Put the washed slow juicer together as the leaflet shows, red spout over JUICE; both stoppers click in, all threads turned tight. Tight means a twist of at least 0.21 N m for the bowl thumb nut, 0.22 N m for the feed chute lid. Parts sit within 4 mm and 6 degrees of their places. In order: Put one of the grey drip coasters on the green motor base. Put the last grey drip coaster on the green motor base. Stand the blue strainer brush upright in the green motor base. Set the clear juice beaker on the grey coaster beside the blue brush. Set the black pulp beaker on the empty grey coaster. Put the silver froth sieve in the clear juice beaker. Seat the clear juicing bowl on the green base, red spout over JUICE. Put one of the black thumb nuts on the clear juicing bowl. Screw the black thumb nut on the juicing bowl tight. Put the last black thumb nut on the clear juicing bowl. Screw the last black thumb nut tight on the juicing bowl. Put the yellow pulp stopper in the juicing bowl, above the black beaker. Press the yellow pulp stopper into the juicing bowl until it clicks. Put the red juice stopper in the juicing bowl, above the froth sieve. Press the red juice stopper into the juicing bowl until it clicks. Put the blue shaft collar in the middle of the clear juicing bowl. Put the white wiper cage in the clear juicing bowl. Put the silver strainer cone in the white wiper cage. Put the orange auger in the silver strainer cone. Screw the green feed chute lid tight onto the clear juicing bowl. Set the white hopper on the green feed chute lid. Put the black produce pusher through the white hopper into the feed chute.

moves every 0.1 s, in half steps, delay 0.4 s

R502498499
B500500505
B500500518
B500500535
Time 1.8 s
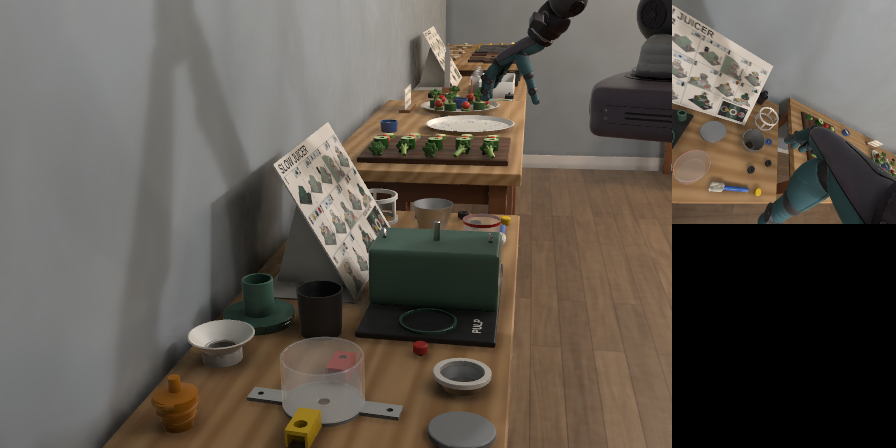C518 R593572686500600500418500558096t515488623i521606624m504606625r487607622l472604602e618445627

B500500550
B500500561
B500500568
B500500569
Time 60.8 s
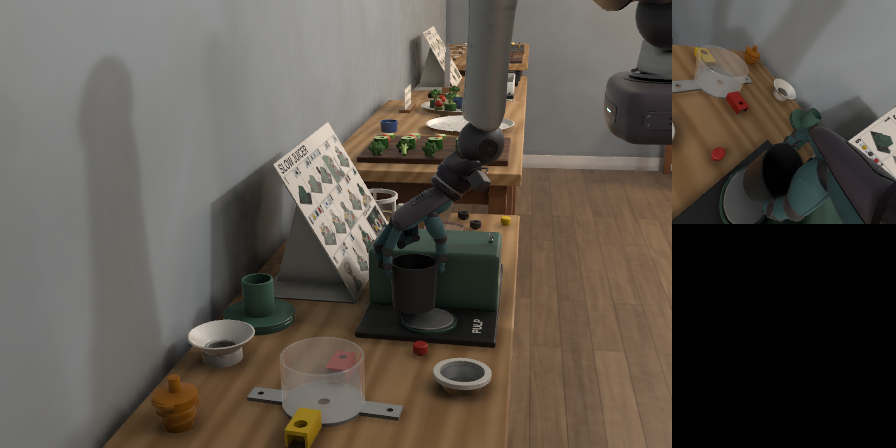C518 R530624568500600500400500491071t515503624i524589625m506589625r490542556l478541551e561485569

hold
hold
R502504500
R504510500
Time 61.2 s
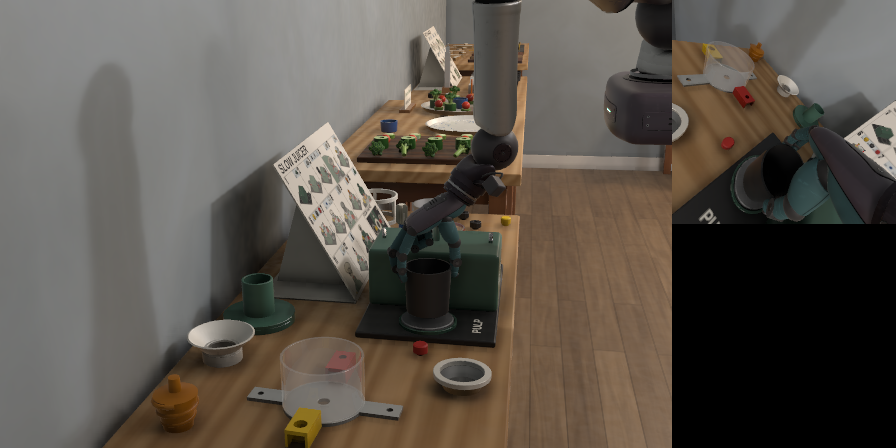C518 R535626568500600500400500491071t515503624i524589625m506590625r490542556l478541551e560487569

R504516500
R504518502
R502514502
R502508502
hold
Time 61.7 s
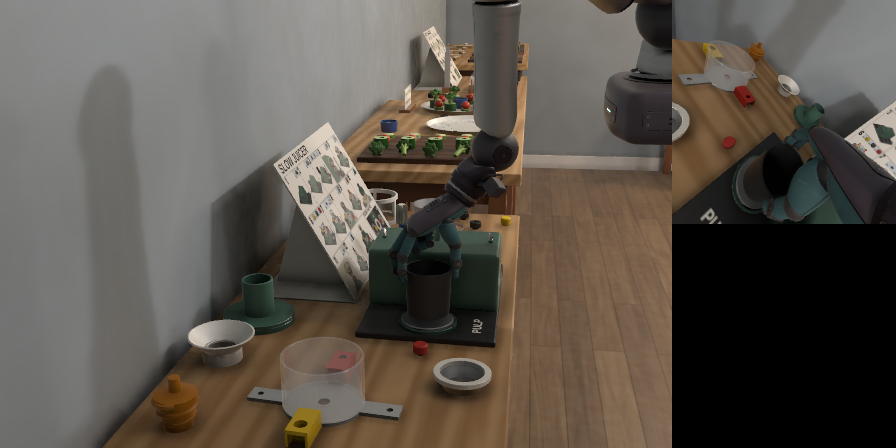C518 R535627568500600500400500491071t515503624i524589625m506590625r490542556l478541551e560487568

Rt500519500r500501500l500501500
hold
hold
Rt500509500i500496500m500495500
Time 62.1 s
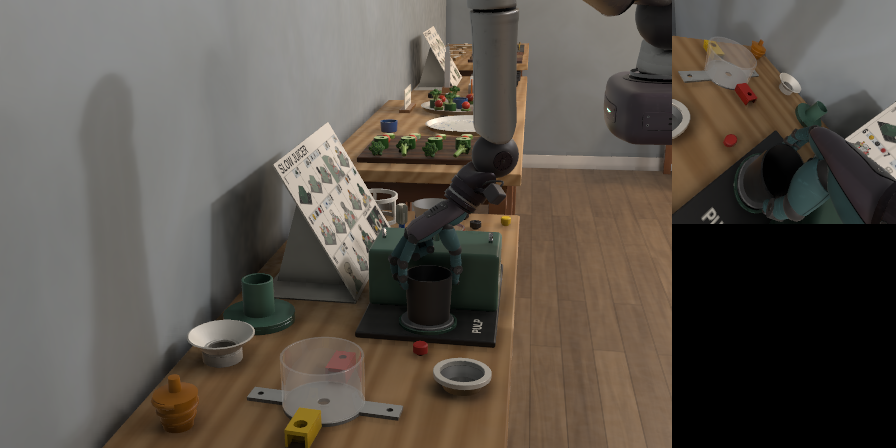C518 R535629568500600500400500491071t515503624i524589625m506589625r490542556l478541551e559490568

Rt501500500i500500501m500499500r500499500l500499500
Rt500498500i500502500m500502500
Rt500496500i500504500m500504500
Rt500491500i500511499m500511500r500499502l501500501
Rt500487499i500514499m500515500r500499506l500500503
Rt500491499i500510499m500511500l501499503
Rm500504500l501498506
Rr500500502
Rr500500502l500500503
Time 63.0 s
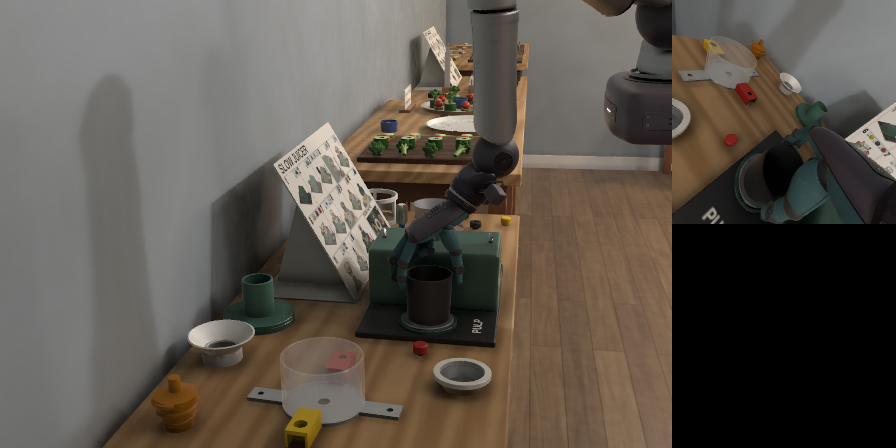C518 R535629568500600500400500491087t515495624i524598625m506598625r490541557l478541552e559490568

R502482498r500500502l500500502
R504450490498498502500r500500502
R507434464498490502500r500500502
R514440426500476500500r500500502
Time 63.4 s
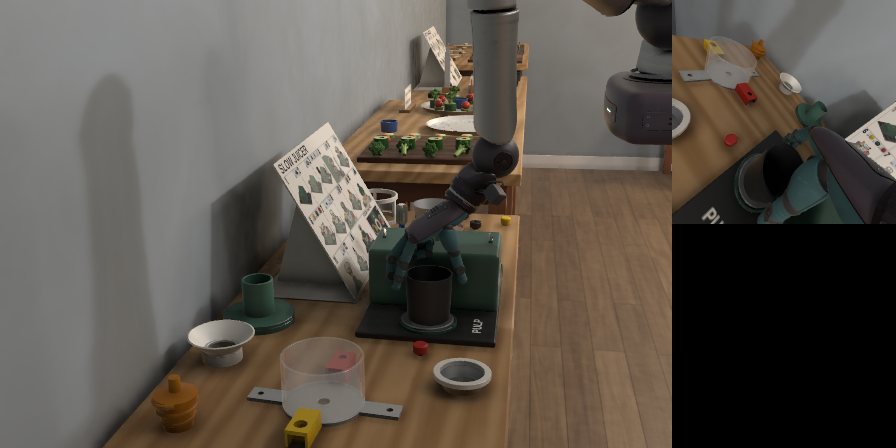C518 R535629568500600500400500491096t515489623i524605624m506605625r490540563l479539558e559490568

R517466389500466500500
R520488369500460500500
R520510363500460500500
R522528365500460500500
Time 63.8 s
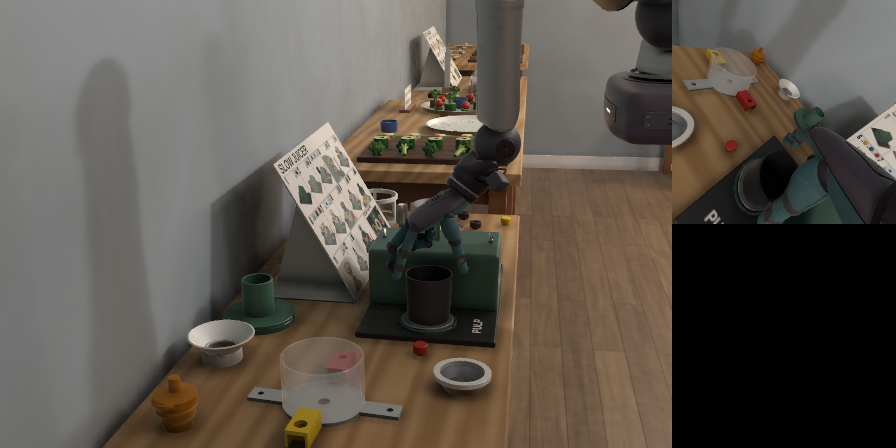C518 R535622565499600499401499489096t515489623i524605624m506605625r490540565l478539559e561485568

R522548371500462500500
R520564377500464500500
R518570387500466500500
R517566399500470500500
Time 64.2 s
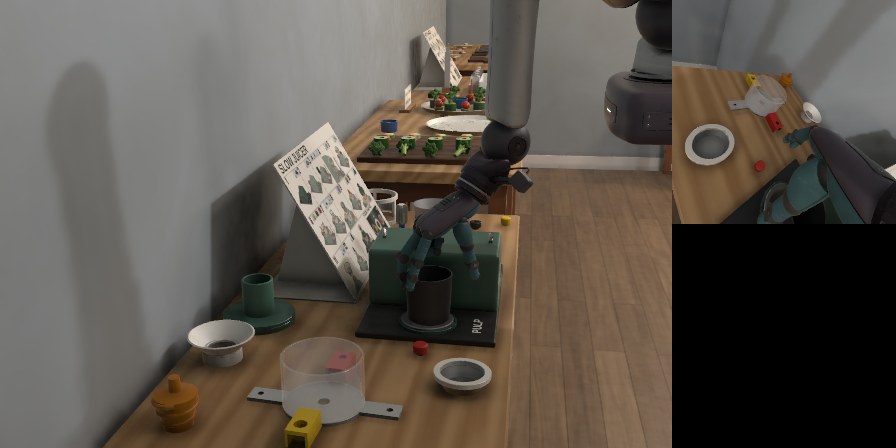C518 R538621545500600500405500468096t515489623i524605624m506605625r490540566l478539559e567481559

R514550426498478500500
R509528456498486502500
R505512482
hold
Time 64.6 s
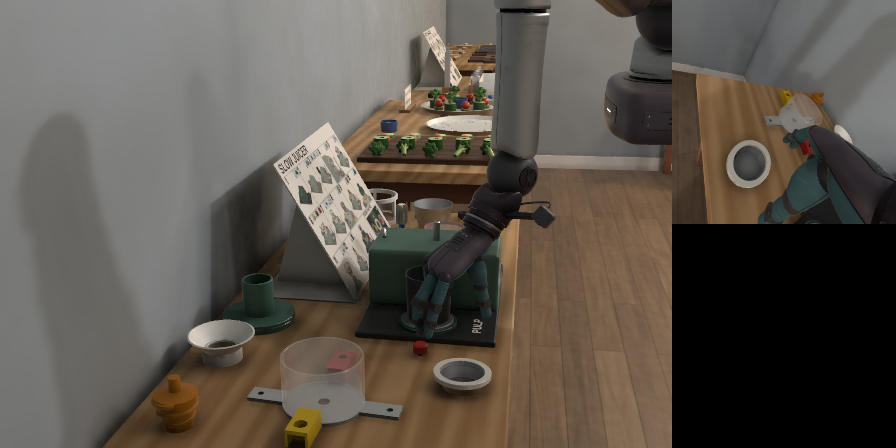C518 R541631525500600500414500450096t515489623i524605624m506605625r490540566l478539559e567490548

R502500500500500500500
hold
R502498502
R502500502
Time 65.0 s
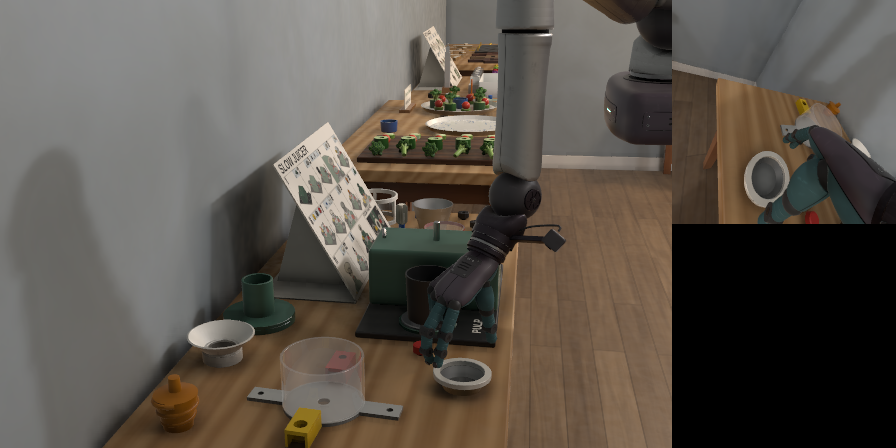C518 R542636517500600500418500443096t515489623i524605624m506605625r490540566l478539559e567497544

R502514502
R500532502
R500544502e492544490
R500546502e494546488
R502538502500500500500
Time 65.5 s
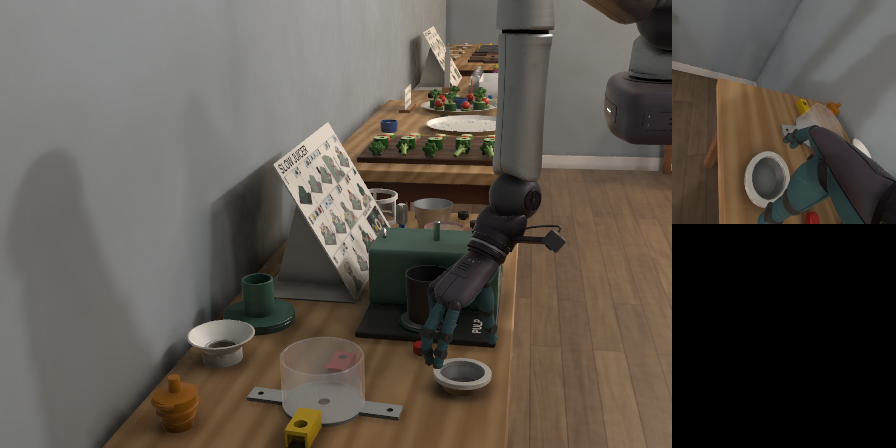C518 R542636517500600500418500443096t515489623i524605624m506605625r490540566l478539559e567497543

R502528502
hold
hold
hold
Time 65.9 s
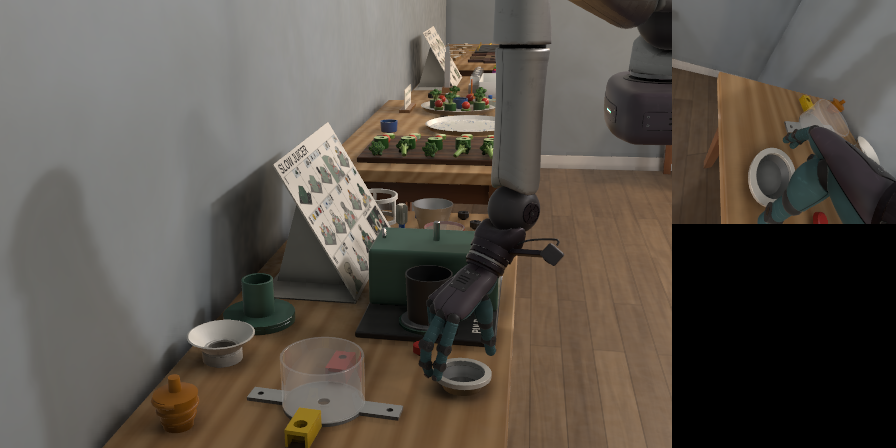C518 R542642517500600500418500443096t515489623i524605624m506605625r490540566l478539559e566503542

hold
Rt500504501i500493501m500495500
Ri500492501
Rt500505501i500493501m500495500
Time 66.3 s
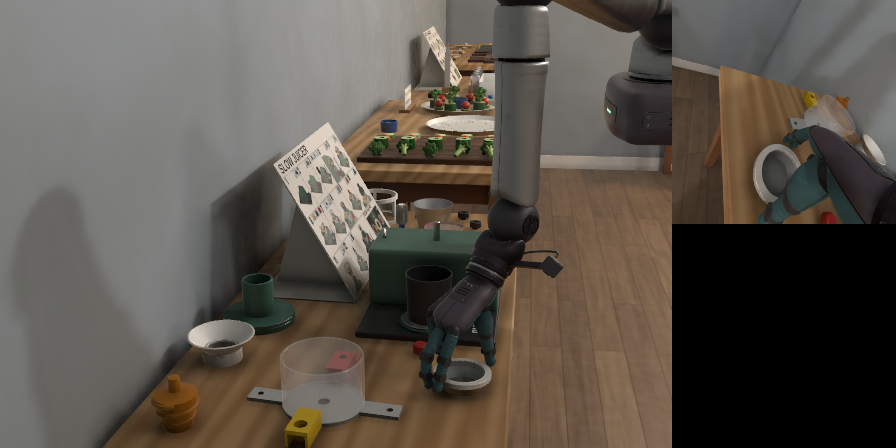C518 R542646517500600500418500443096t515489623i524605624m506605625r490540566l478539559e565506542

Rt500506500i500495500m500495500
Ri500495500m500495500
Rt499504500m500495500
Rt499500500i500501500m500495500
Rm500495500
Rm501500500
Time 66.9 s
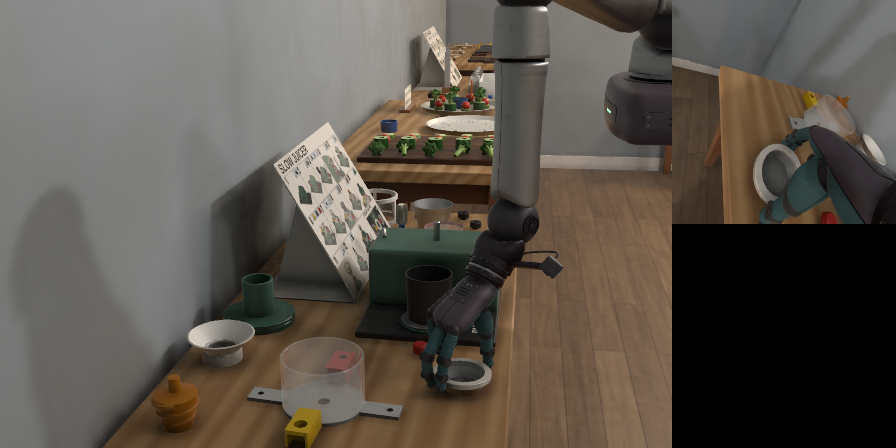C518 R542646517500600500418500443088t516495625i524596626m506599625r490540566l478539559e565506542

Rt500508501i499496500m500499500r500500499
Rt501514502i499493501m500496500r500500497l500500498
Rt501517502i499491501m500493500l501500497
Rt501515501m500492500r500500497
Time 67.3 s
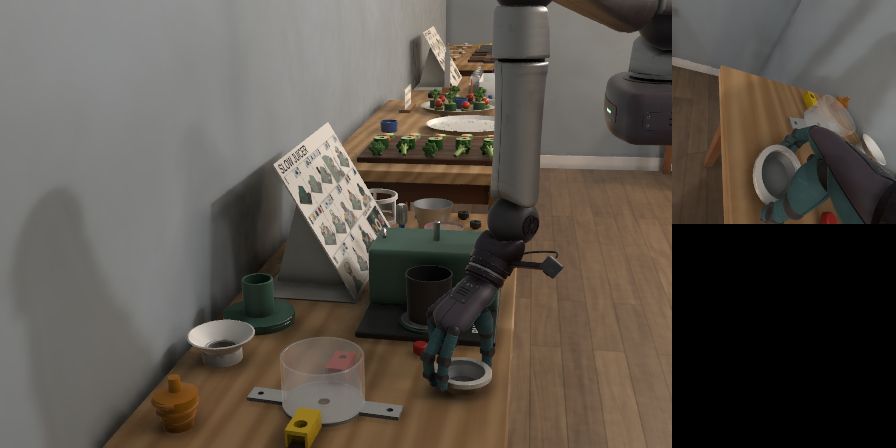C518 R542646517500600500418500443083t515496624i524595625m506593625r490540566l478539559e565506542

Rr500500497l501501498
R502494502l501501498
R502466508t500514501r500500497l500500498
R503436518500502500500l500500498
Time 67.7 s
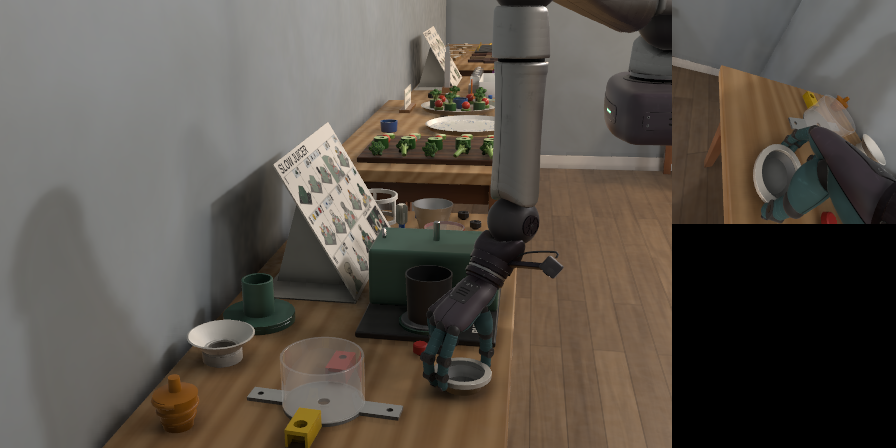C518 R542646517500600500418500443080t515499625i524594626m506594625r490540564l479539557e565506542

R505416546500508500500r500501497l500500498
R506412578500514500500
R509416604500518500500r500501498l500501498
R510420616500520500500
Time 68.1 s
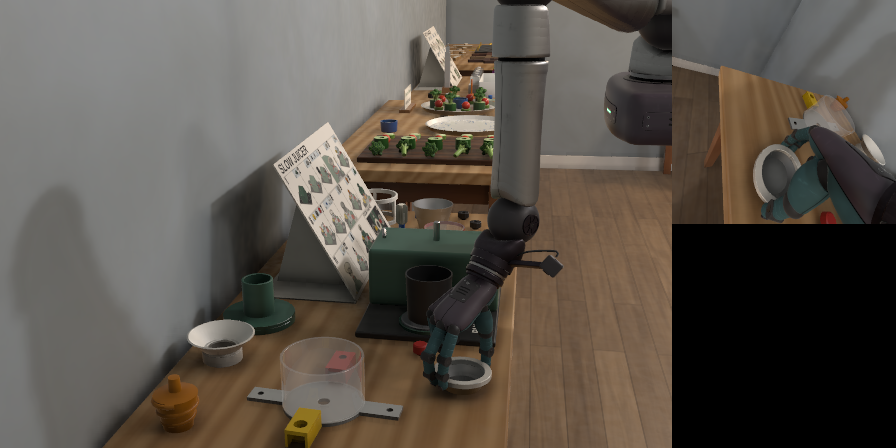C518 R542645518500600500418500443079t515499625i524593626m506593625r490540561l479540555e565505542

R510422618500520500500r500501498
R512422620500522500500
R512422620500522500500
R512424622500522500500r499501499l500501499
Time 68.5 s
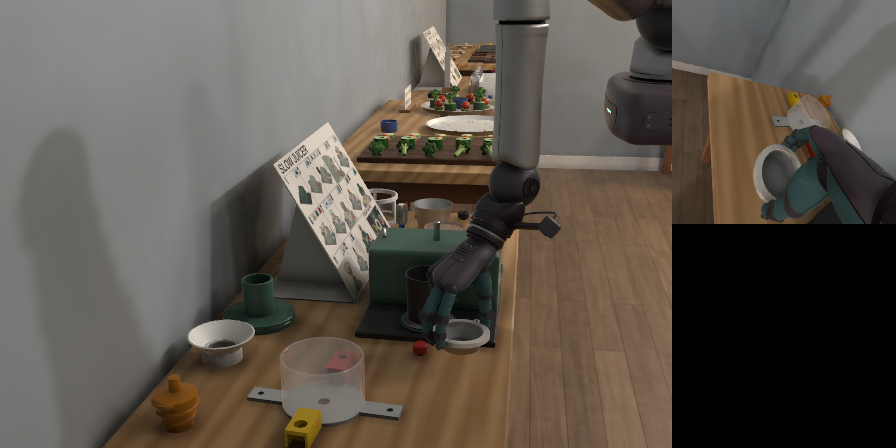C518 R542631527500600500415500448079t515499625i524593626m506593625r490541558l479540553e566492549

R510430624500522500500
R510436626500522500500
R512444630500522500500
R512452632500522500500e523454585
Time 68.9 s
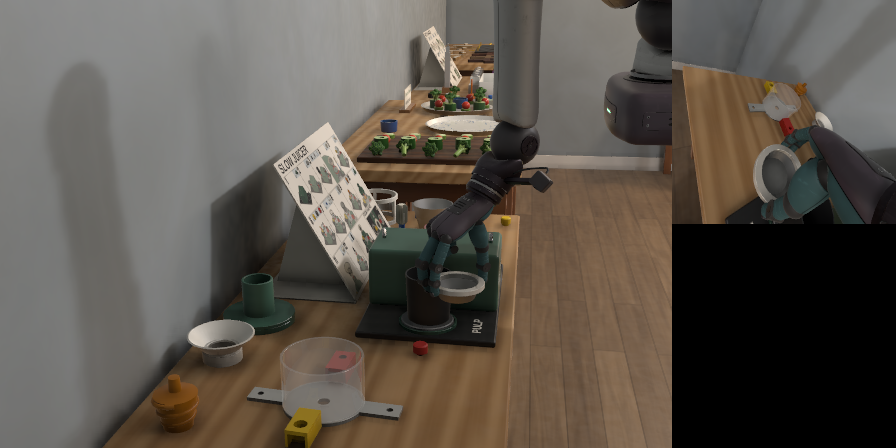C518 R544619546500600500409500458079t515499625i524593626m506593625r490542556l478541552e567480561

R512462636500524500500
R512470638500524498500
R512480642500526498500
R512488642500524500500
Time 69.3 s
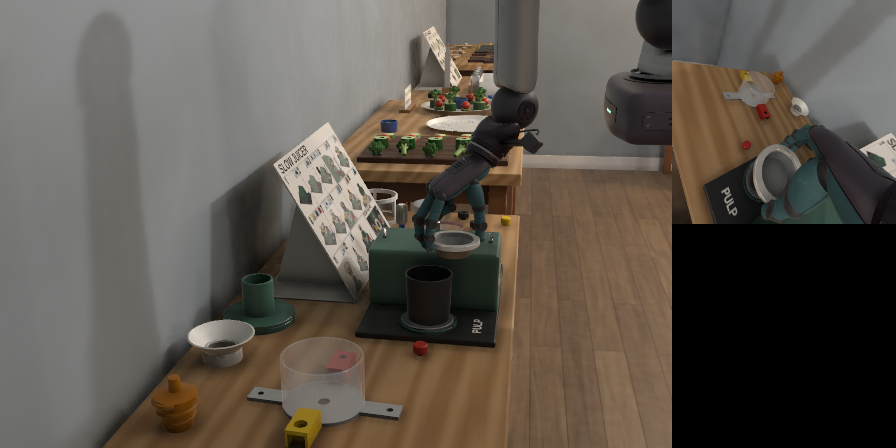C518 R545608566500600500405500470079t515499625i524593626m506593625r490543556l478542551e570469576

R512498642502526500500
R512502642502524500500
R512506642502526500500
R512510640500524500500
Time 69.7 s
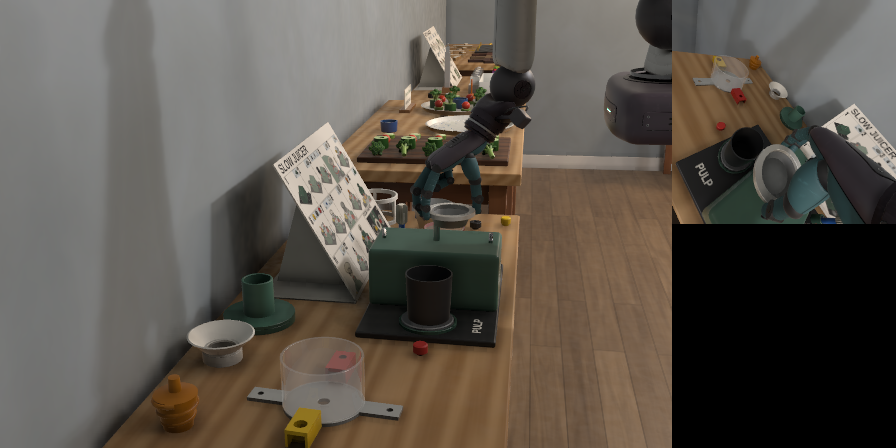C518 R546603588500600500402500483079t515499625i524593626m506593625r490543556l478542551e573464590

R512528628500522500500
R511548610500520500500t499514501i500493501
R508568572
R505578538e451582534
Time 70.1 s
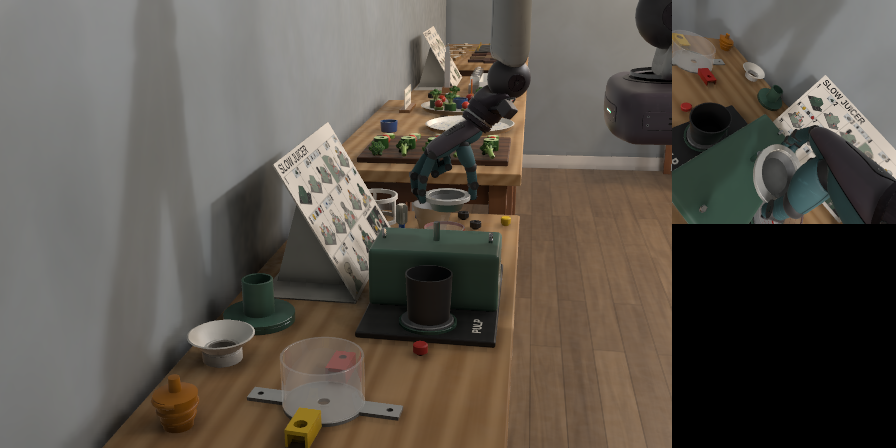C518 R548603611500600500400500497079t515499625i524593626m506593625r490543556l478542551e575464605

R502560514
R502534502
R502512500
hold
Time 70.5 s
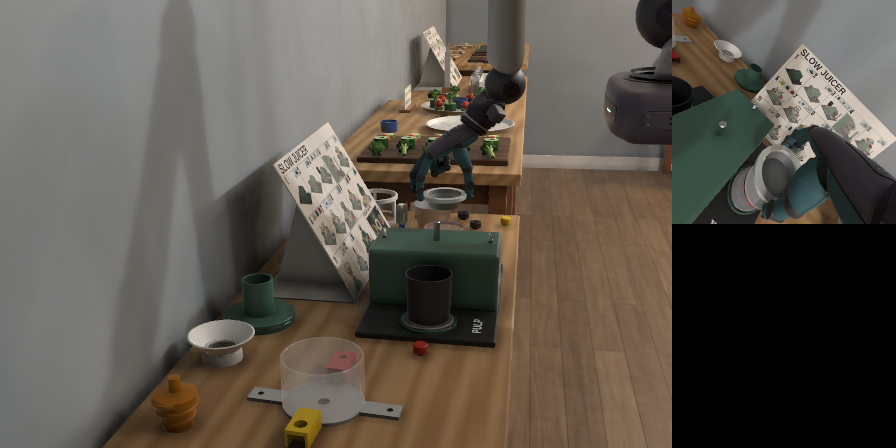C518 R549609629501600500400501508079t514499625i524593626m506593625r490543556l478542551e574471618

hold
hold
R502506498
R502516498498500500500
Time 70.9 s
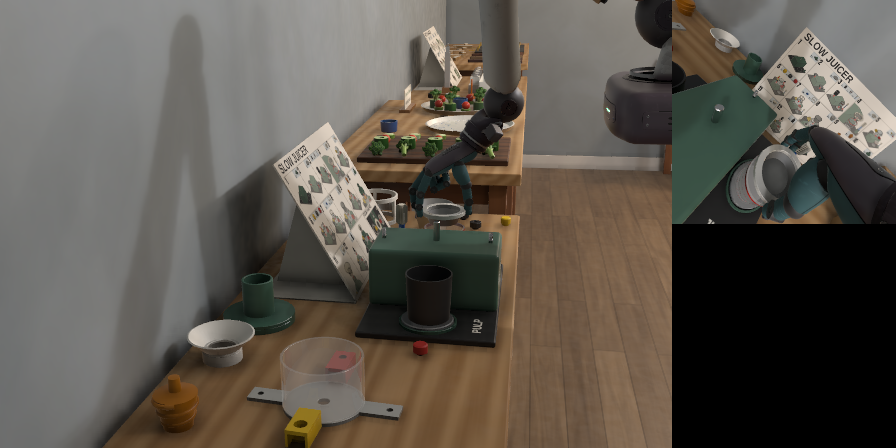C518 R549617631501600500400501509079t514499625i524593626m506594626r490543556l478542551e569479620

R502524498t501514501i500493500m499492500
R502526500
R500526500
R502526500
hold
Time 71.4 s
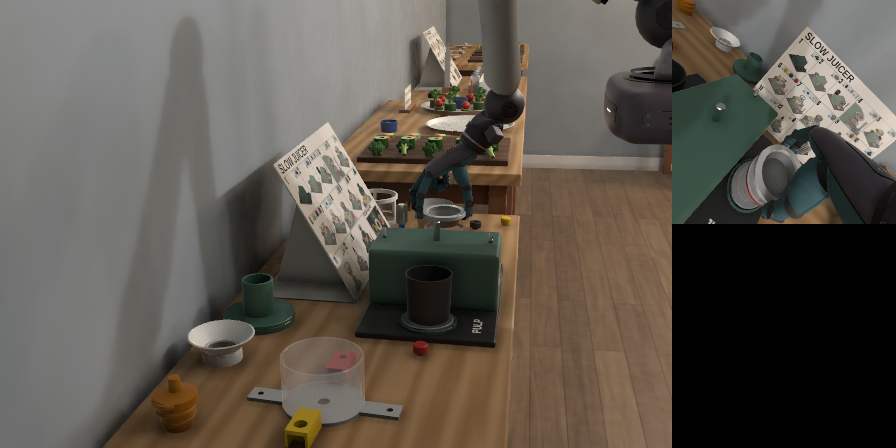C518 R550618630501600500400501509079t514499625i524593626m506594625r490543556l478542551e568480620

R502510500
hold
hold
hold
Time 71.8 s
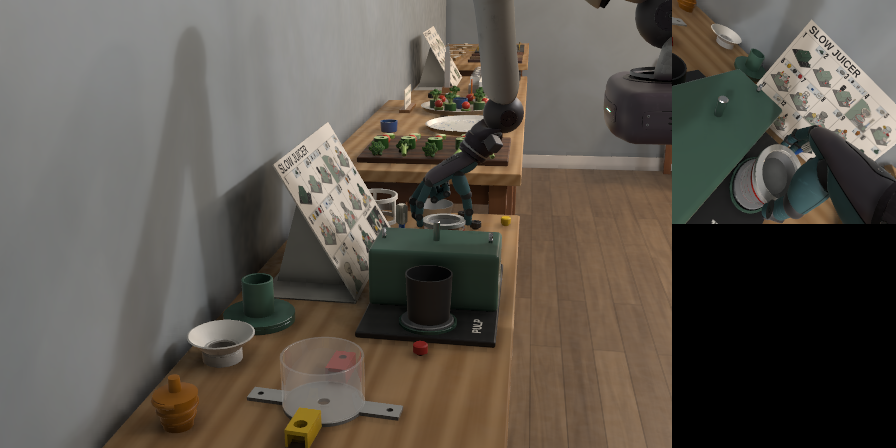C518 R549623630501600499400501509079t514499625i524593626m506593626r490543556l478542551e566485621

Rt501507501i500496501m500496500
Rt500499500i500500501m500499500
Rt500498500i500502500m500502500
Rt500496500i500504500m500504500
Rt500495499i500508499m500508500r500499502l500499501
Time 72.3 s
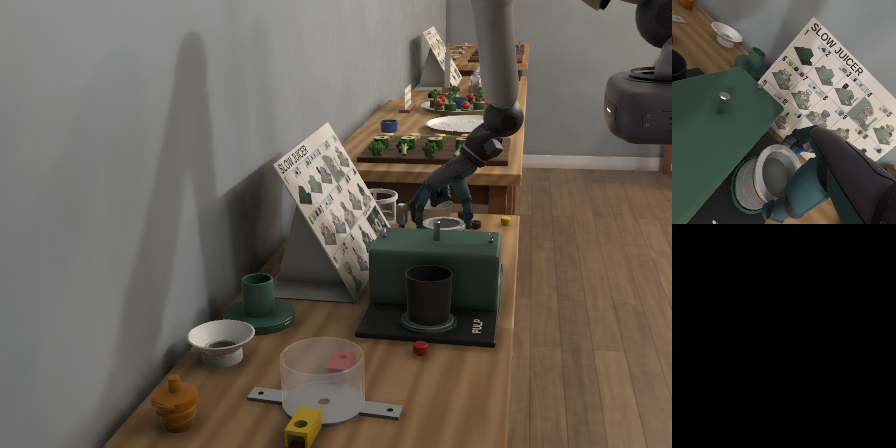C518 R550624630500600499400501509079t514499625i524593626m506593626r490543556l478542551e565486622

Rt500495500r501497503l501497503
Rt500498500r500498506l500499504
Ri499501500m501501500r500499504l500499503
R500480496r500500503l501499506
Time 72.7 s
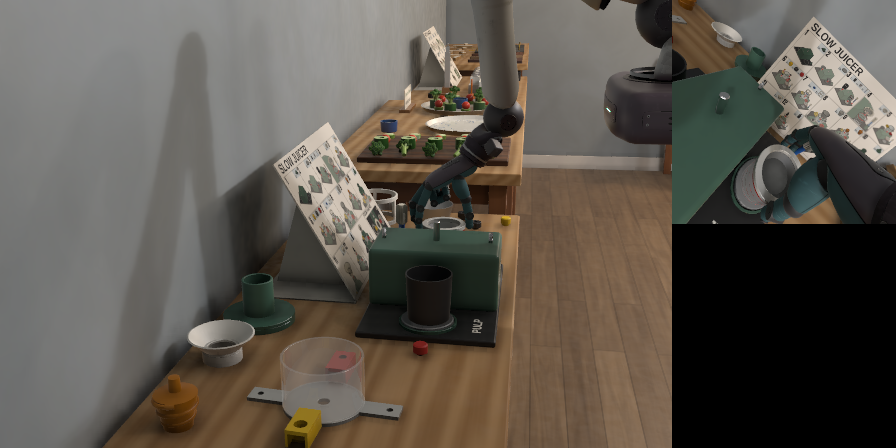C518 R550624630500600499400501509086t515495625i524597626m506596626r490543556l478542551e565486622

R496448490r500500502
R485430464500498500500r500500502
R468432429500494500500t500499500r500500502
R453448395500492500500r500500502
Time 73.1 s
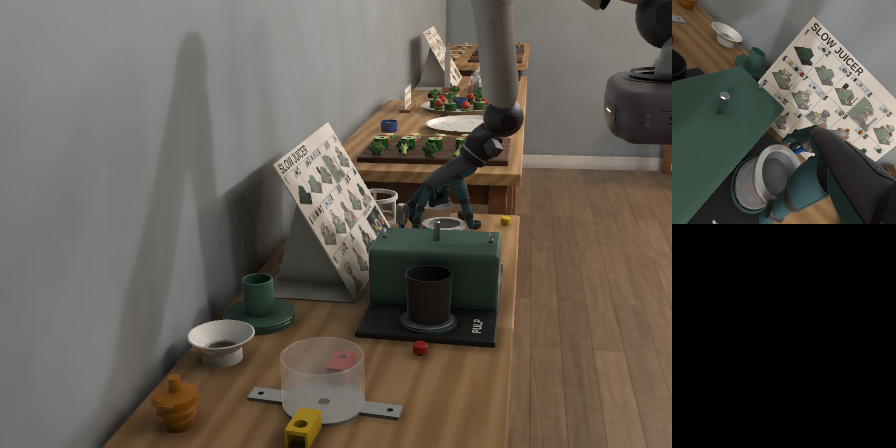C518 R550624630501600499400501509095t515492624i524602625m506602626r490540561l478540555e565486622

R442460376500490500500r500500502
R440464370500490500500r500500502
R442466368500488502500
R442468368500488502500
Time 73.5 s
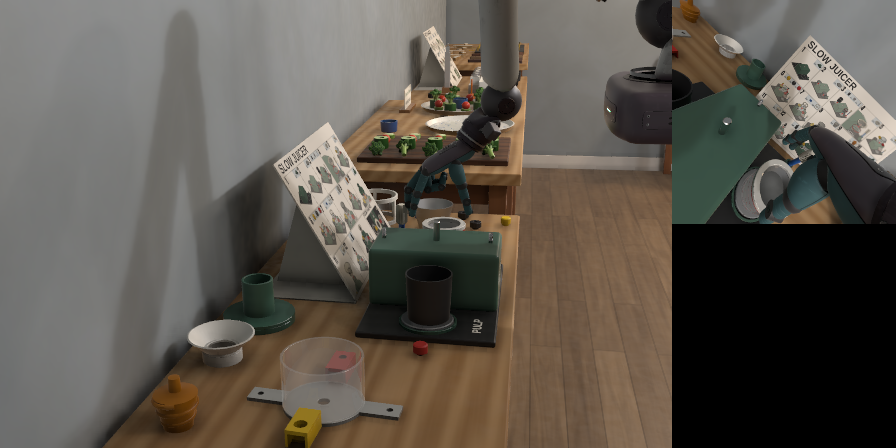C518 R546614624500600499400501507095t515492624i523602625m507602626r490540564l479539559e568477617

R440472368500490500500e509478394
R438476368500490500500e511486394
R438482368500490500500e511494396
R440490368500488500500e509504402
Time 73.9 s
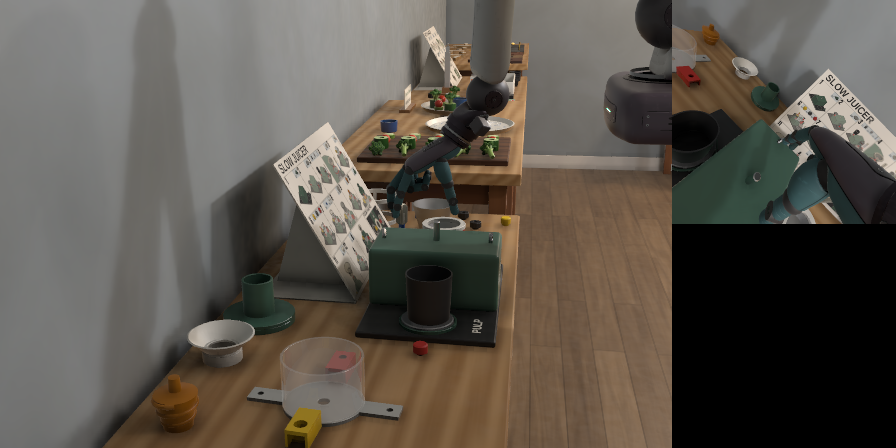C518 R536609603500600500400500501095t515492624i523602625m507602626r490540566l479539559e568470600

R440496368500488502500e505514404
R440504368500488502500e503524406
R440512368498490502500e501532406
R440520368498490500500
